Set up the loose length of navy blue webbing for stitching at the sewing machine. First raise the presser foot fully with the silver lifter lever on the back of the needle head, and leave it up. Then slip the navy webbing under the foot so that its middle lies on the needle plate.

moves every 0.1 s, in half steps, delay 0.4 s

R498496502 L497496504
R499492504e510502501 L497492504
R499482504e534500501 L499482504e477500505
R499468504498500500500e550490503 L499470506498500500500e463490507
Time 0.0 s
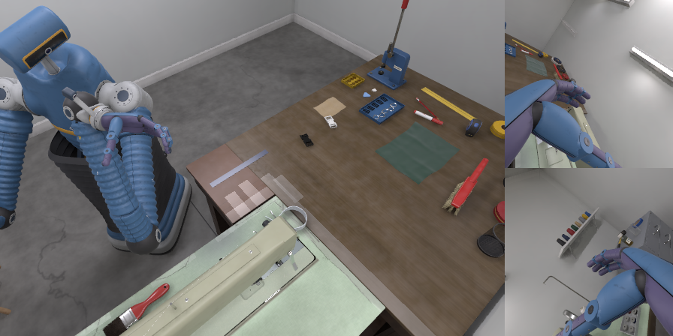C552 R278662285578483440439501420116t515473639i523611642m506611642r489611637e217770401 L426629363542509410410494458116t515527639i523389642m506389642r489389637e394737360

R497458506e554478506 L499460508e460482510
R499450506e552468506 L499454506e464474513
R499444504e550460502 L497446504e464464509
R500446502e542458502 L498446502e470464510
R498452502e534458505 L498450502e476468513
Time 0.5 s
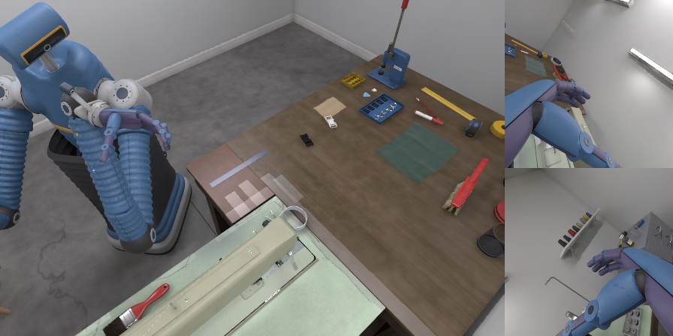C552 R278658286578482440439501420116t515473639i523611642m506611642r489612637e222769401 L426625363541509409409494458116t515527639i523389642m506389642r489389637e390734360

R498456502e529460508 L497454504e480472515
R498456502e527460508 L497454504e481472515
R498454502e523458508 L498454502e482472513
R498458502e521460507 L498456502e481474515
R498458502e521460507 L498456502e482474513
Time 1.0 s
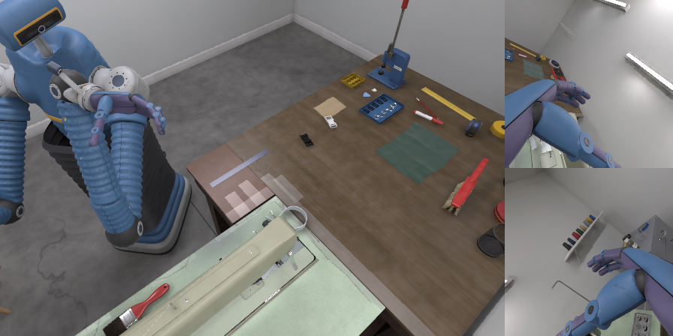C552 R278645286578482440439501420116t515473639i523611642m506611642r489612637e234759401 L426612363542509409410494458116t515527639i523389642m506389642r489389637e383722361

R498456502e521458505 L498454502e484470512
R499456504e519458505 L497456504e484472512
R499458504e519460505 L497458504e484472512
R498460502e519462507 L496460501e484474512
R496460501e519460505 L496458501e486474512
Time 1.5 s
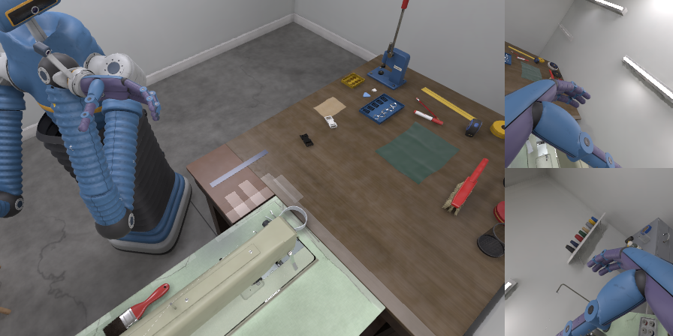C552 R278634286578482440439501420116t515473639i523611642m506611642r489612637e240747403 L426601363542509409410494458116t515527639i523389642m506389642r489389637e378712363

R498460502e519460507 L498458502e486474512
R500458502e519458505 L498456502e484472512
R498458502e521458505 L498456502e482470511
R498460502e523458506 L498458502e482470511
R498462502e525460506 L498460502e480472511
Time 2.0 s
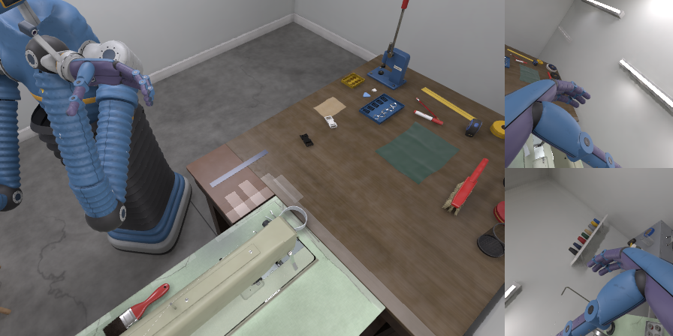C552 R277623286578482440439501420116t515473639i523611642m506611642r489612637e245737404 L426590363542509410410494458116t515527639i523389642m506389642r489389637e375702365

R498466502e527462506 L497464504e480476513
R497474504e527468510 L495472503e479486517
R497484504e525480508 L496484501e480496513
Re518492503 Le487504508
R498500502502500500500
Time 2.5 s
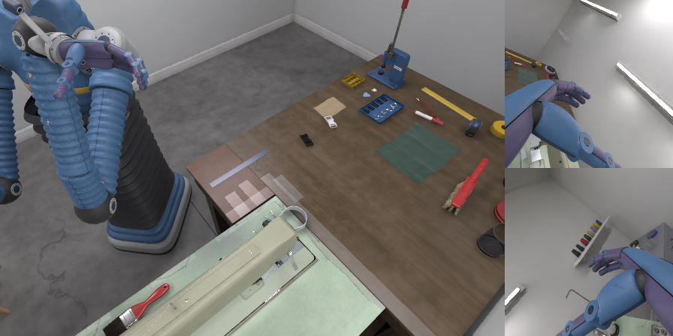C552 R278613285578482440439501420116t515473639i523611642m506611642r489612637e251726405 L426580363542509409410494458116t515527639i523389642m506389642r489389637e370692367

hold
L497492504500500500500
hold
hold
Li499500500m500508500r500502500
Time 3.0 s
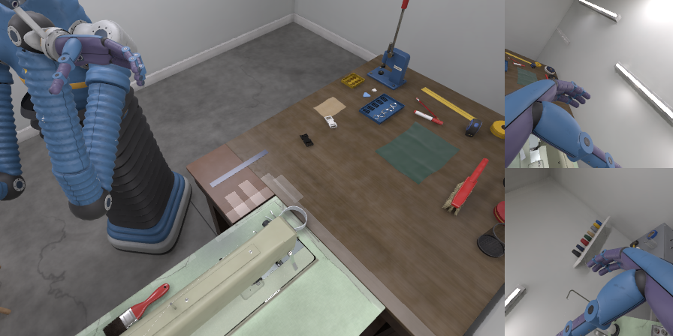C552 R278612285578483440439501420116t515473639i523611642m506611642r489612637e257722407 L426578362542509409410494458116t515527639i523389642m506389642r489389637e367690369

Li496500500m499534494r499525500
Li494500500m499567467r500561483
Li494500500m500561448r501570452
Li496500500m501535450r502547438
Lr502517455
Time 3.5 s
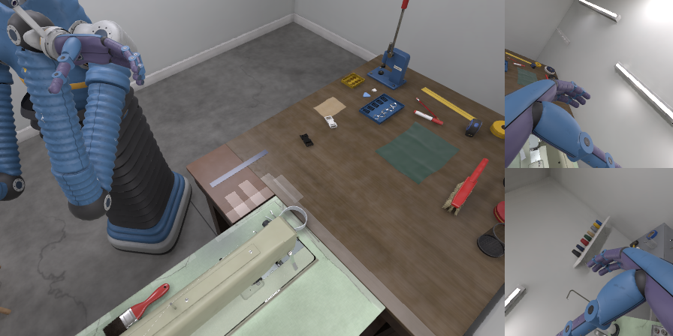C552 R278611285578483440439501420116t515473639i523611642m506611642r489612637e257721407 L426578362542509409410494458116t515527639i522389642m506395642r489391638e367689368

Lm501501490
Lm501500497r501500495
L500494502r500500498
L510488489494496497500r500500499
L522482473487490492500e556538519
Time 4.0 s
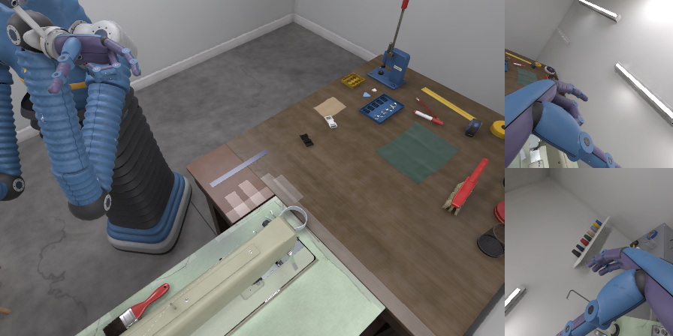C552 R278611285578483440439501420116t515473639i523611642m506611642r489612637e257721407 L426578362542509409410494458085t515527639i515389642m506466583r491468573e367689368

L539476455482484487500e597554529
L556474440476482484500e596556535
L569472433473482480500e581554539
L575474432473484478500e577548540
L583478436475486476500e563544540
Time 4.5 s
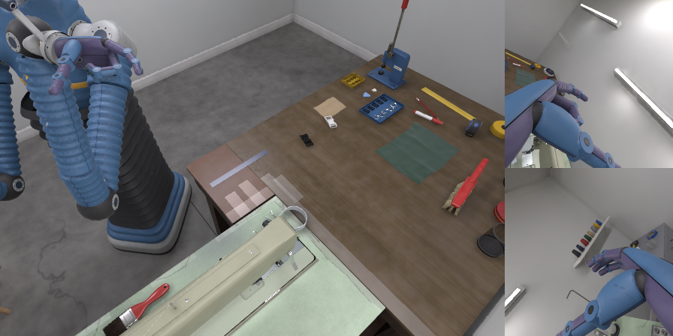C552 R277611285578483440439501420116t515473639i523611642m506611642r489612637e257721406 L429575358546502411412494454085t515527639i515389642m507465581r491469570e372692369

L590484439478486474500e559540539
L595492446482488473500
L601496450484492473500
L606502457488496472500
L607508463492498473500
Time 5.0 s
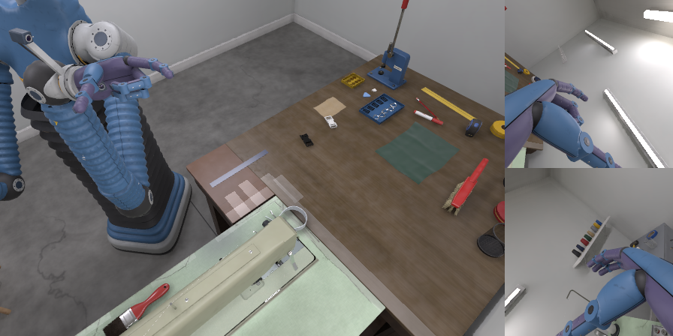C552 R278611285578483440439501420116t515473639i523611642m506611642r489612637e256721407 L451569341557474422419499442085t515527639i515389642m507465581r491469570e393703378

L607516472496500473500
L609520476500502474500
L608524482504502474500
L607528486506504475500
L608534492510506475500
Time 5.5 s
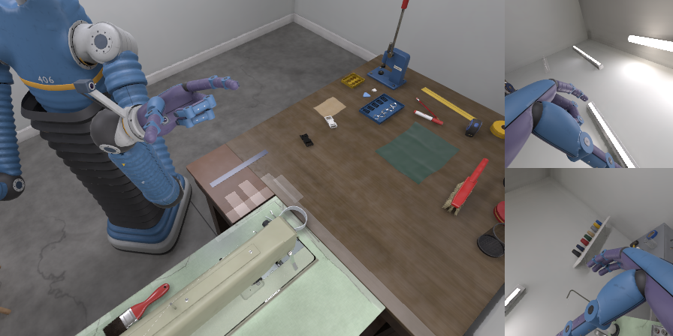C552 R278611285578483440439501420116t515473639i523611642m506611642r489612637e256721407 L478569328552453429424512437085t515527639i515389642m507465581r491469570e416710390

L607538498512508475500
L607542504514510476500
L602548507516510476500
L599550511517512478500e551502566
L597554513519512479500e535502550
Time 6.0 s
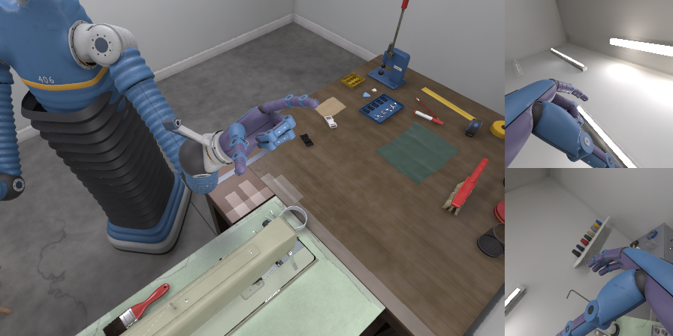C552 R278611285578483440439501420116t515473639i523611642m506611642r489612637e256721407 L507577323537446424426533441085t515527639i515389642m507465581r491469570e440714409

L596554519521512479500e513504522
L594560520525514480500e477506476
L588566523527516482500e470500457
L581570524527516484500e495490479
L578570530527516484500e531484521
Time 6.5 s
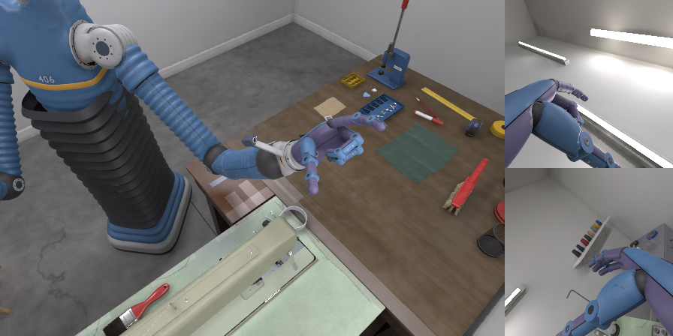C552 R278611286578483440439501420116t515473639i523611642m506611642r489612637e256721407 L534592324518453413430556455085t515527639i515389642m507465581r491469570e456715428

L576570534529516484500e553478548
R499494506 L569576537531516484500e561476562
L563578536533518485500
L555582537534518489500
R496498501 L549582538534518491500
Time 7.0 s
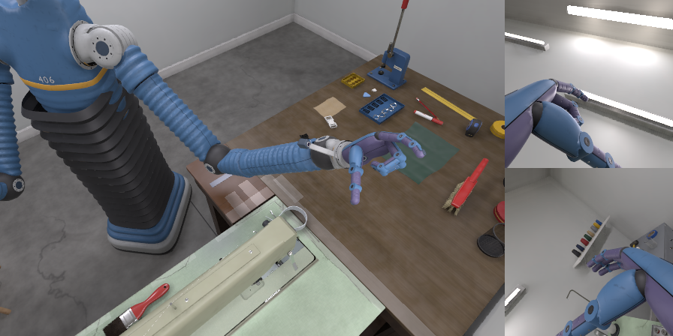C552 R278611285578483440439501420116t515473639i523611642m506611642r489612637e256721407 L556613330499474403436575481085t515527639i515389642m507465581r491469570e457713428

L541586538536518491500
L534586540535518493500e551462566
L526590542537518497500
L518590541536518499500
L506594539538516502500
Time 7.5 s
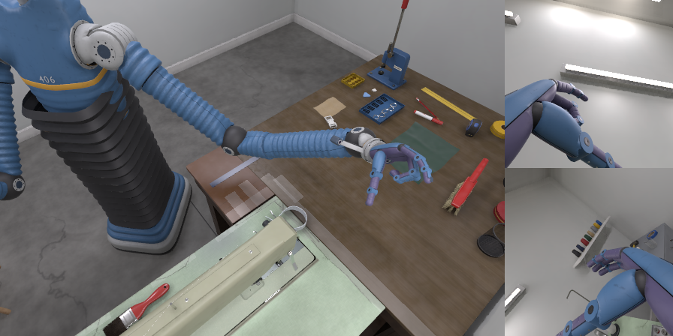C552 R278611286578483440439501420116t515473639i523611642m506611642r489612637e256721407 L571637338481504402445582514085t515527639i515389642m507465581r491469570e472707445

L498594540538516504500
R496496501 L488592541538516506500
L480592541535514509500e515490551
L470594540534512513500e508500554
L462590537534510515500e503504549
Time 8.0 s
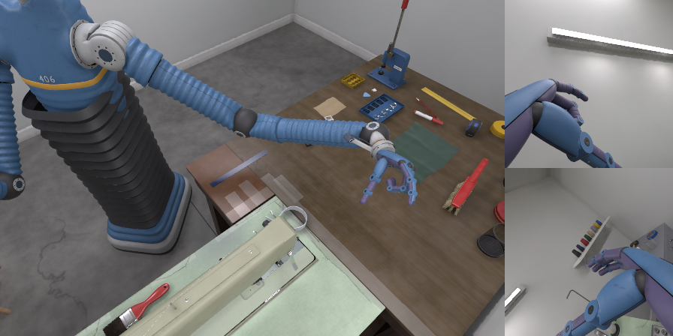C552 R278611286578483440439501420116t515473639i523611642m506611642r489612637e256721407 L575665349466535413450572549085t515527639i515389642m507465581r491469570e481700462

L459580532530508517500e498508540
R498496502 L459566528526506514500
L466550521519504511500
L476532515513504508500
L485514508507502505500
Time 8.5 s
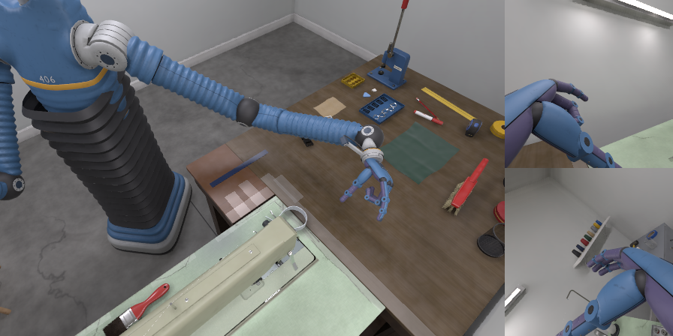C552 R278611286578483440439501420116t515473639i523611642m506611642r489612637e256721407 L568692360452555432450547573085t515527639i515389642m507465581r491469570e484701477

hold
hold
hold
hold
hold
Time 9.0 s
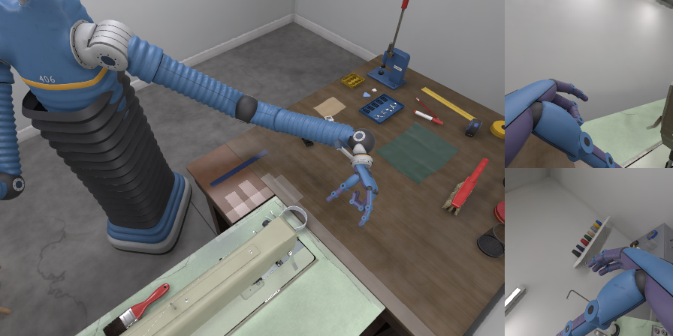C552 R278611285578483440439501420116t515473639i523611642m506611642r489612637e256721407 L561702364445559441449533579085t515527639i515389642m507465581r491469570e482703485

L497492504
L495490503
L495490503
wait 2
L487512478499498504500
L477528452499496506500
L468540432499494508500
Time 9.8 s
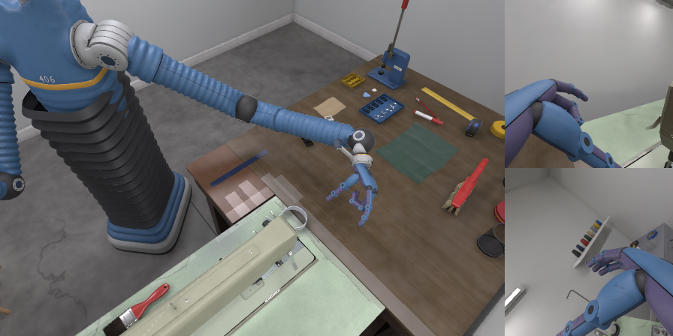C552 R278611285578483440439501420116t515473639i523611642m506611642r489612637e256721407 L561702364445559441449533579085t515527639i515389642m507465581r491469570e482703485

L463546424499492510500e482522457
L459550421496492512500e479524454
L457546423497492510500e475526450
L454538428499494508500e477524454
R497496504 L453528438499494506500
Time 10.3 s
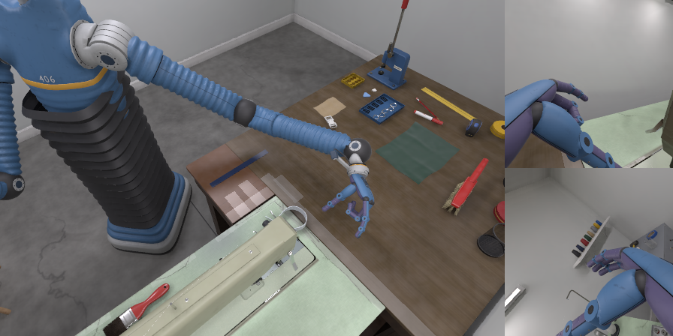C552 R278611285578483440439501420116t515473639i523611642m506611642r489612637e256721407 L557707355445557439446531578085t515527639i515389642m507465581r491469570e480706480

L451518450
L448510456
L445504459
L447504464
L454500471500500502500
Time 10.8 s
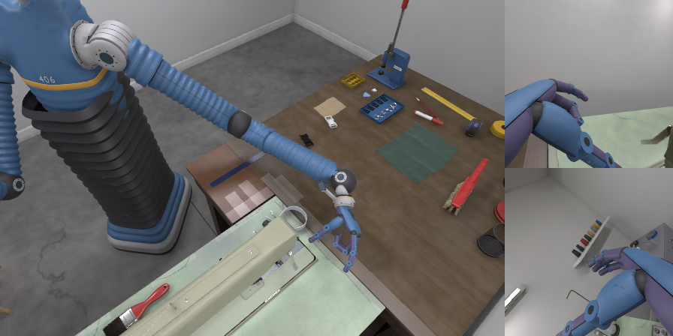C552 R278611285578483440439501420116t515473639i523611642m506611642r489612637e256721406 L546719335444551435439527574085t515527639i515389642m507465581r491469570e474712471

L463496476
L469494477
L477492476
L493490477
L507488479
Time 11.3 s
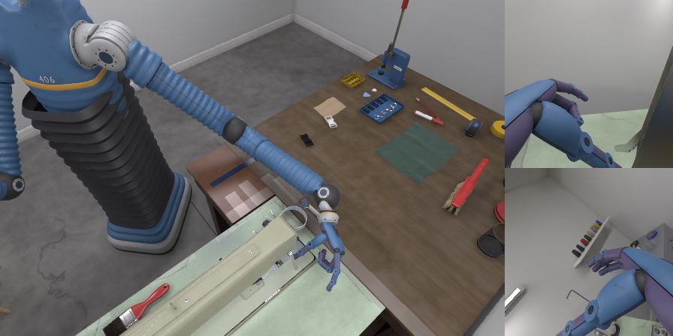C552 R278611285578483440439501420116t515473639i523611642m506611642r489612637e256721406 L533722324444550435438527574085t515527639i515389642m507465581r491469570e470717468

L513482478t502496502
L515478478t502494503
L513474480t503493503
L511470481t503493503
L508468485t504495502
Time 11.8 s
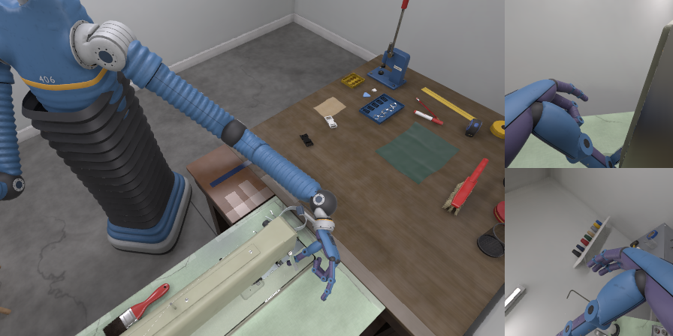C552 R278611285578483440439501420116t515473639i523611642m506611642r489612637e256721406 L530721318443550435438527574090t513532636i515389642m507465581r491469570e469717464

L508466489
L505464493t504498501
L503464494
L501466496t504500500e511482494
L500470500
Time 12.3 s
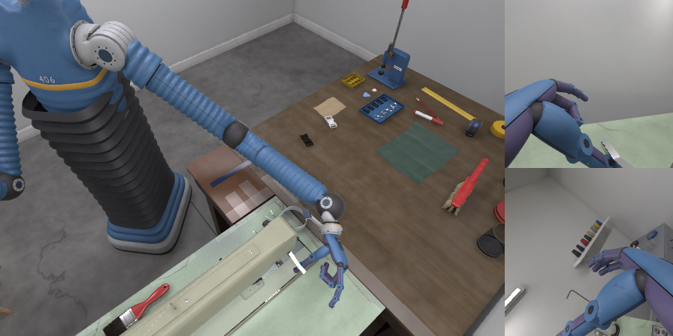C552 R278611285578483440439501420116t515473639i523611642m506611642r489612637e256721406 L534716312443550435439527574083t514526639i515389642m507465581r491469570e472712457

L500480502
L498486502500498500500t504501500
hold
Lt506500500
hold
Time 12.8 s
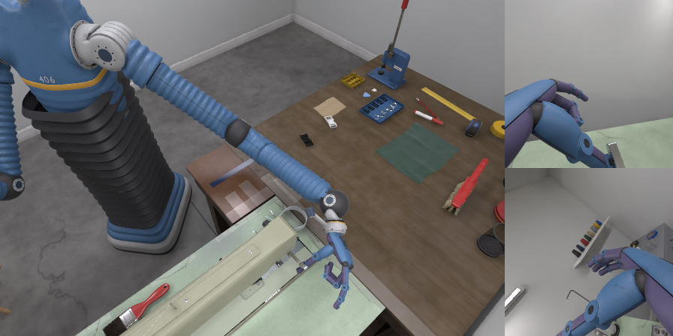C552 R278611285578483440439501420116t515473639i523611642m506611642r489612637e256721406 L535710310443550435439527574082t514524639i515389642m507465581r491469570e475708456

Lt507500500
Lt507500500
Lt507500501
L497490504t506492503i500501500
L506500511t503482502i500505500
L519512521t502484501i500508500
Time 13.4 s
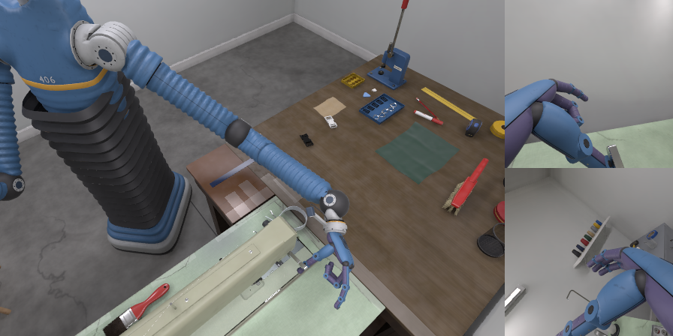C552 R278611285578483440439501420116t515473639i523611642m506611642r489612637e256721406 L535709310444550434439528574082t514524639i515389642m507465581r491469570e474709456

L539514536t499491500i500510500
L555506549t498494500i500510500
L563496562t499493501i500510500
L558492573504500499500i500510500
L535488590509498497500i500510500
L511482605513498496500i500510500e517498590
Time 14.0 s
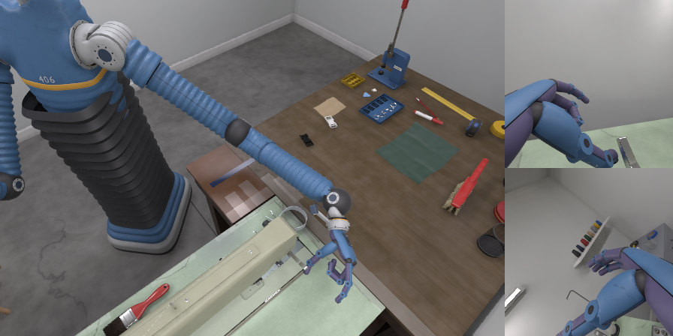C552 R277611285578483440439501420116t515473639i523611642m506611642r489612637e256721406 L539711314444550434438527574061t516508641i515398642m507465581r491469570e475708457

L492482610515498496500t501497498i500511500e512500605
L486480609515498496500t501495499i500511500e507500602
L482484608517498494500t500494501i500511500e500502597
L479486610517498494500t500492501i500510500e494502594
L476488608517498494500t500490501i500510500e490502592
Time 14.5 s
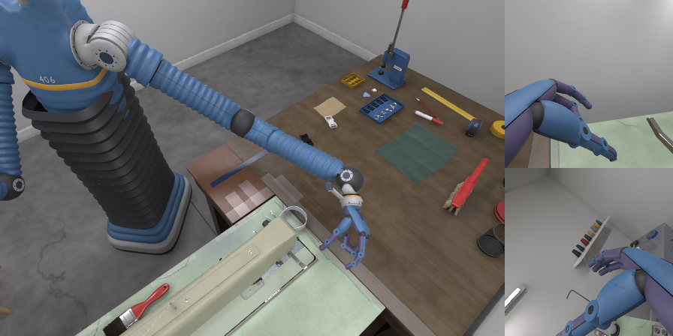C552 R278611285578483440439501420116t515473639i523611642m506611642r489612637e256721406 L551711335445554436437524574049t514504644i515414642m507465581r491469570e479706471

L470494607517500494500t500489501i500505500e486500591
L462500605517500492500t499488501i500504500e480502590
L456506603517500492500t499498500i500503499e476502589
L451510598518502491500t499488501i501515495m500502497r500500498
L447516595518504491500t499499500i500501500m500502500r500500501
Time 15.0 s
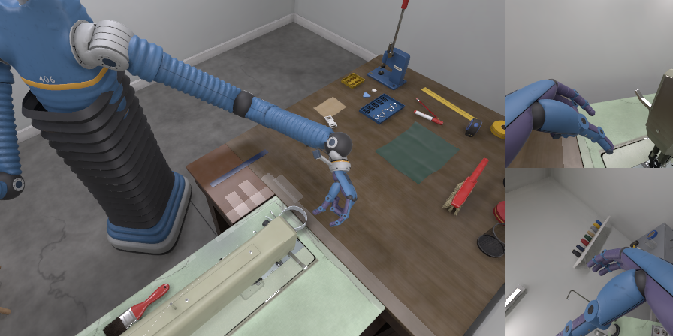C552 R278611285578483440440501420116t515473639i523611642m506611642r489612637e256721406 L547708364450566444436516575031t516494644i515432642m507465581r491469570e478707500

L445518595518502489500t499496500r500500501
L443520595518502489500t498500500i499495502r500500501
L444520593518502489500t499485501i501511497m500502498r500499497
L442522592518504489500t499499500i500498501m500502500r500500499
L442522592518504489500t499498499i500495501m500502501r500500501e455486582
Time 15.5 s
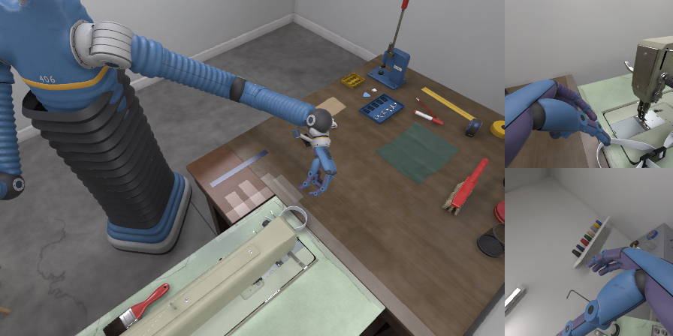C552 R278611285578483440439501420116t515473639i523611642m506611642r489612637e256721406 L536711391457578455437509577015t517484645i516444640m507464580r491469570e471707525

L444522593518502489500
L444524591518502487500
L444526589519502483500e431520554
L445528585519500481500t498498500e420532547
L445530583519500481500e421518553
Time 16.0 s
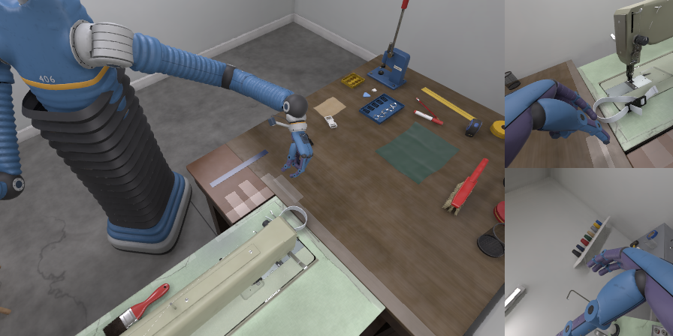C552 R278611285578483440439501420116t515473639i523611642m506611642r489612637e256721406 L521718416466589469439504579017t516483645i515438642m506464580r491468570e458706548

L447532583519502479500e413528543
L447534581518502476500e404534536
L453528568515500480500e419518538
L463520555515500484500t499499500e442496538
L479512533509500491500e468494522
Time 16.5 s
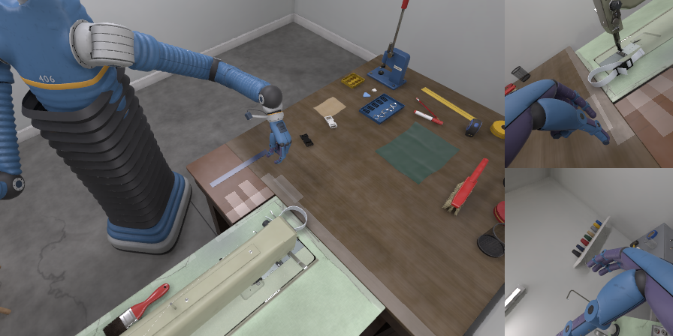C552 R278611285578483440439501420116t515473639i523611642m506611642r489612637e256721406 L508727439481597485439500579017t516482644i515436642m506465580r491468571e439709565

L492502513503500496500e489498508
hold
hold
L498496502
hold
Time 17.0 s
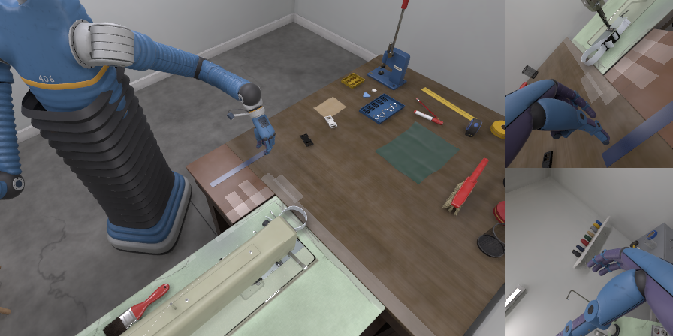C552 R277611285578483440439501420116t515473639i523611642m506611642r489612637e256721406 L498734456497600498439500580017t516483645i515436642m506465580r491468571e420712574

hold
L498498502
L498500502
hold
hold
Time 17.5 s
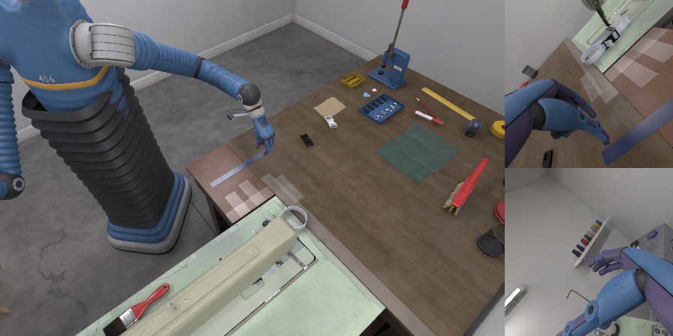C552 R278611285578483440439501420116t515473639i523611642m506611642r489612637e256721406 L498734456498600498439500580017t516483645i515436642m506465580r491468571e420712574

hold
L492518515
L484540526
L479550529
L482546524
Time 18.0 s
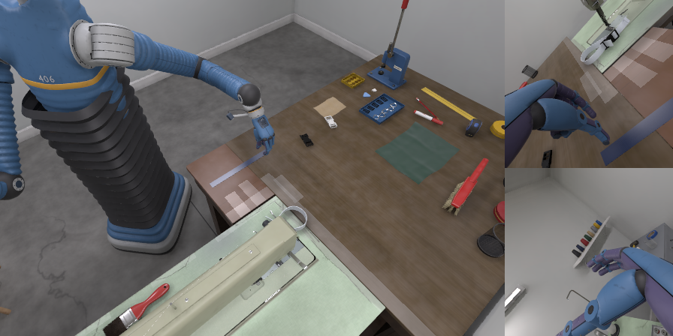C552 R278611285578483440439501420116t515473639i523611642m506611642r489612637e256721406 L498735456497600498439500580017t516483645i515436642m506465580r491468571e420712574

L490542515
L497534508
L498526502
L498518502
L498508502
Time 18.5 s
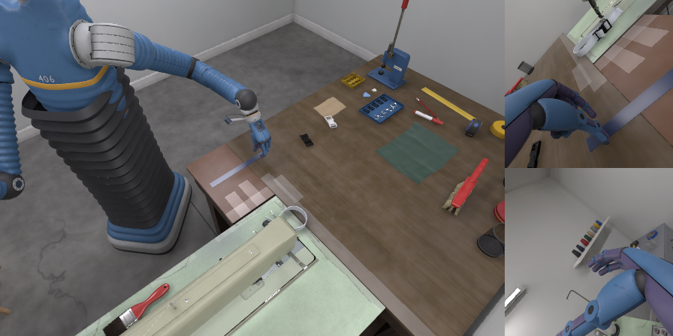C552 R277611285578483440439501420116t515473639i523611642m506611642r489612637e256721406 L494746461497600498439500580017t516483645i515436642m506465580r491468571e411714577

Lt499496500i500502499m500501500r500500499
Lt499491500i500507498m500501497r500500497
Lt500486501i501512497m500500496r500500496
L500506502t500486501m501500496r500500496
Lt499497500i499496502m501502502r500500503
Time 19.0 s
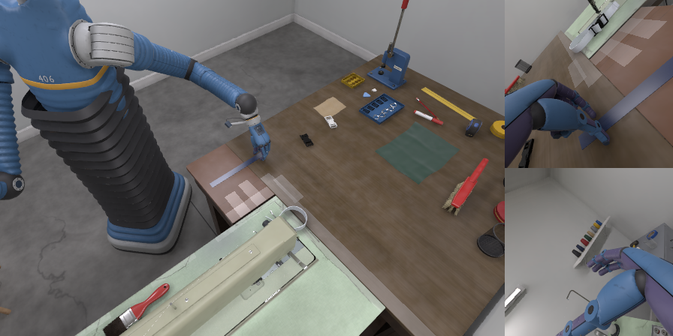C552 R277611285578483440439501420116t515473639i523611642m506611642r489612637e256721406 L494750461498600498439500580018t516483644i515436642m506465580r491468571e408716577

Lt499496500i499496503
L500508500i499499503
hold
Li500503501m500501501
Li500504500
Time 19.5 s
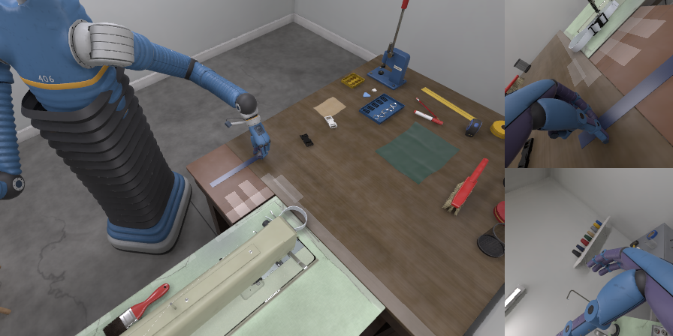C552 R278611285578483440439501420116t515473639i523611642m506611642r489612637e256721406 L494750461497600498439499580013t516481644i515443641m507464579r491469569e408715577

Lt499500500i500504500
L497512504i500505500
hold
Li500504500
Lt499500500i500504500
hold
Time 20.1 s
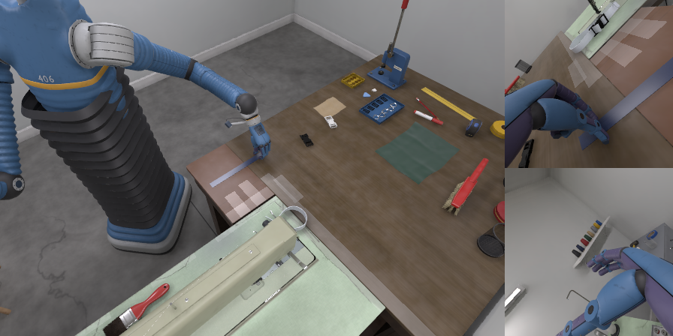C552 R278611285578483440439501420116t515473639i523611642m506611642r489612637e256721406 L494750461498600498440500580011t516482644i515446642m506465579r491468571e408716576

Li500504500
Li500504500
Li500504500
Li500505500
Lt499500500
Li500505500
Li501505500
Li501505500
Lt499487501i502511495m500501499r500500498
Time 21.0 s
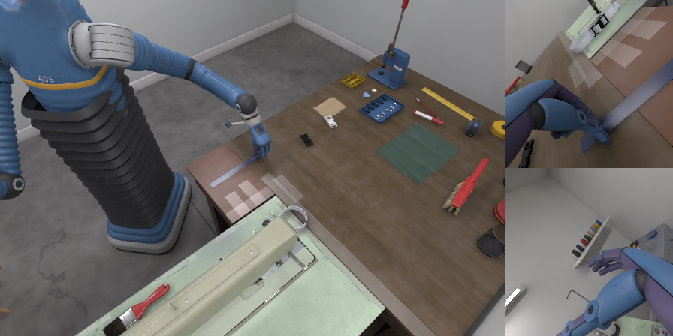C552 R278611285578483440439501420116t515473639i523611642m506611642r489612637e256721406 L495750461498600497440501580010t516483644i515453642m506465579r491468571e408716576

Lt500473500i504522488m500500496r500500496
Lt501461498i506529481
Lt501463497i505524484m501500496r500500496
L500512502t501463497m501500496r500499496
hold
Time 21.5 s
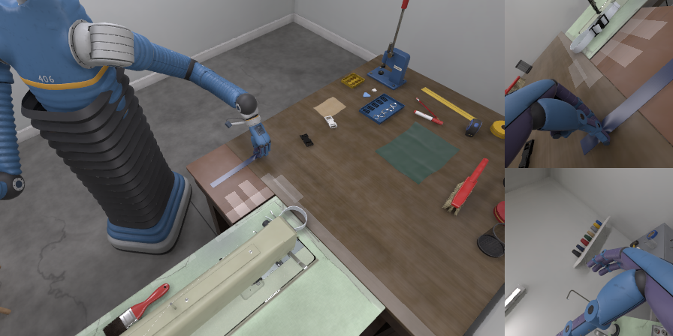C552 R278611285578483440439501420116t515473639i523611642m506611642r489612637e256721406 L495750461498600497440501580005t516482645i516460641m506465579r491468570e408716576

R500496502 Lm500500496r500499497
L500510500r500499497
L500498500m500500496r500499497
L500486500m500500496r500499497
L500474498496500499500t501464496r500499497
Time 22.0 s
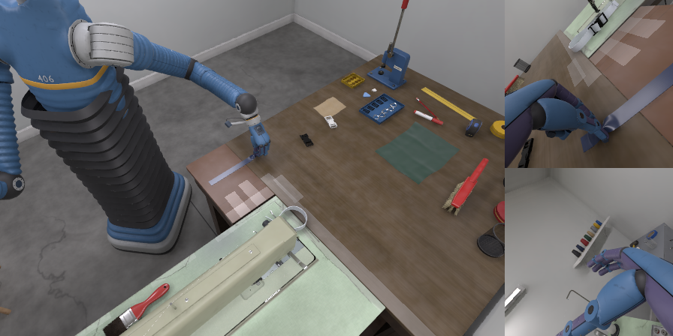C552 R277611285578483440439501420116t515473639i523611642m506611642r489612637e256721406 L494750462497600499440499580000t516479645i517464639m507464576r491467563e408715577

L499458496496500501500m501500496r500499498
L498438488493500507500r500498499
L497420479490500513500i505524485m500500496
L498410473487500516500e549490485
L500408472487500516500i505524484
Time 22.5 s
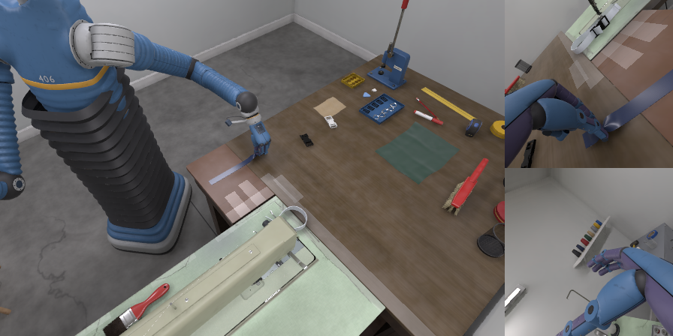C552 R278611285578483440439501420116t515473639i523611642m506611642r489612637e257721406 L495747461496600498440500580000t516477645i517463639m506463573r491466558e409715577

L502422476490500515500t502465496i506525483m501500496
L500442484492500511500
L497466491
L496484499498500502500m500500496
hold
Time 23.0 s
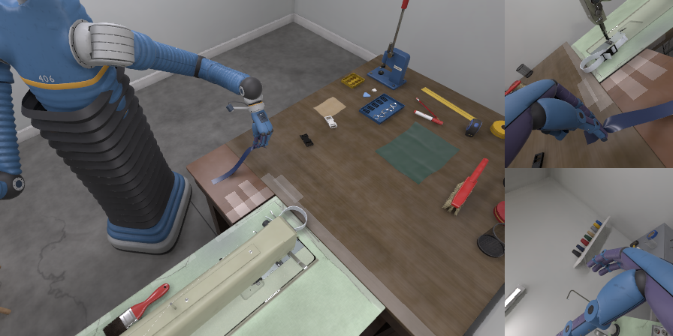C552 R278611285578483440439501420116t515473639i523611642m506611642r489612637e256721406 L494726454485598488440500580000t515477645i516463640m506463572r491464558e420711575

hold
L500498502
hold
hold
L502498502
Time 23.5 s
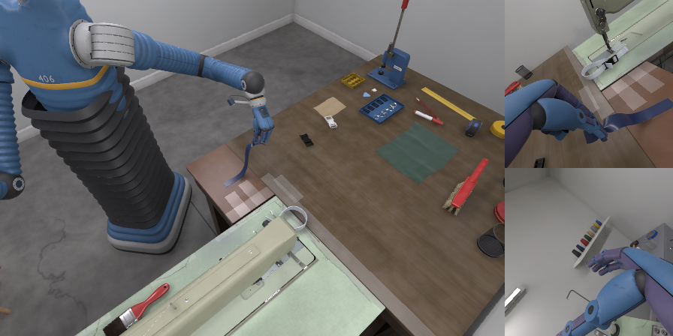C552 R278611285578483440439501420116t515473639i523611642m506611642r489612637e256721406 L494721452481597486440500580000t515477645i516463640m506462570r491464558e425710574

hold
hold
L498496502
hold
hold
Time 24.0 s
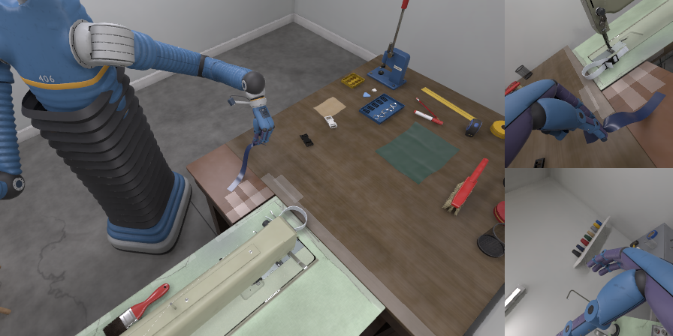C552 R278611285578483440439501420116t515473639i523611642m506611642r489612637e256721406 L494721452481597486440500580000t515477645i516463640m506462570r491464558e425710574

L505470482499500504500e528510474
L512442463499500510500e556528438
L520422446500500512500e586514426
L523414439502500514500e603486433
L527414429502500514500e611466434
L532424424500498512500
L539434417500498512500
L544444412500498512500
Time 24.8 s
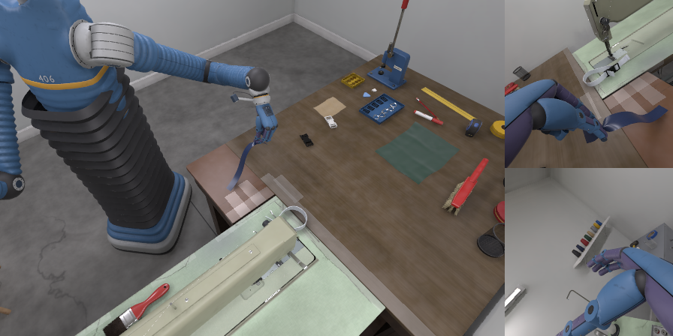C552 R278611285578483440439501420116t515473639i523611642m506611642r489612637e256721406 L496712445475596485440497580000t515477645i516463640m506462570r491464558e435713564

L546454408499498508500
L549462406499500508500
L551470405499500506500
L551478405499498504500
L553488405499498504500e558458422
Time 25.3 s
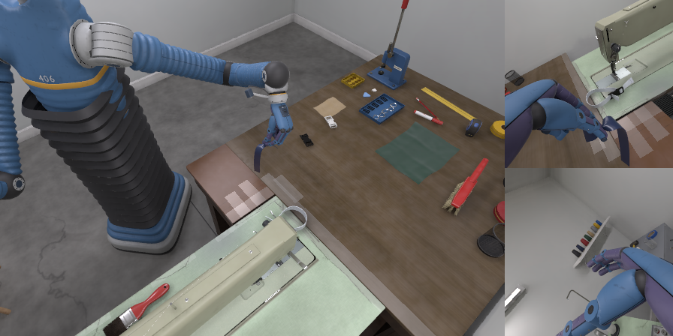C552 R278611285578483440439501420116t515473639i523611642m506611642r489612637e256721407 L506693424464592486440488579000t515477645i516463640m506462570r491464558e463703545

L553496405e554454423
L555504405500498500500
L555508405
L556512407
L556518413500500498500
